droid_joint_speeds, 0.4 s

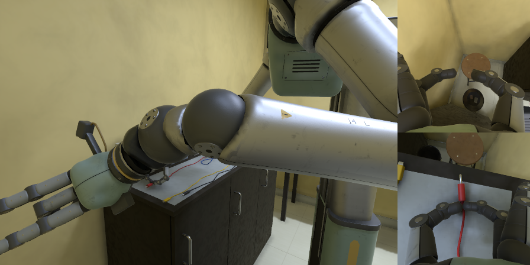R joints 30 18 -39 69 -58 -25 94, 566 -18 880, 17 57 -81, 98 -8 16, 0, tips 0 -11 129, 23 93 138, 0 6 131, -23 91 139. L joints -37 27 41 127 -44 -29 129, 433 478 1072, 80 6 -59, -8 -98 -21, 22, tips 0 21 129, 23 -100 132, 0 -19 131, -23 -100 132. Torso joints 925. Base. Camera 122 715 1270, 30 -93 -20, -95 -31 1

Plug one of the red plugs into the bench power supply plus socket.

[-0.02, 0.01, 0.03, 0.57, -0.24, -0.31, 0.59, 1.00, 0.000, 0.005, -0.004, 0.000, -0.019, 0.013, 0.000, -0.003, -0.002, 0.000, -0.017, 0.010, 0.00, 0.00, 0.00, 0.00, 0.00, 0.00, 0.00, 0.83, 0.000, 0.000, 0.000, 0.000, 0.000, 0.000, 0.000, 0.000, 0.000, 0.000, 0.000, 0.000, 0.000, 0.000, 0.000, 0.000]
